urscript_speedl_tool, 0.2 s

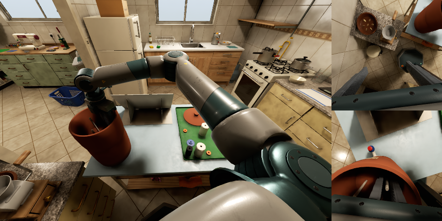R -287 458 375, 0 100 0, 91 0 -42, 21. L -573 189 -62, 0 100 0, 86 0 51, 128. Base. Head -31 43. Camera 689, 0 68 73, 100 0 0

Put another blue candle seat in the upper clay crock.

speedl(in_tool([-0.002, -0.001, 0.056, 0.00, 0.00, 0.00]), a=5) # right
rq_move(255) # right
speedl(in_tool([0.000, 0.000, 0.000, 0.00, 0.00, 0.00]), a=5) # left
rq_move(0) # left
set_base([0.000, 0.000, 0.00])
set_head([0.00, 0.00])
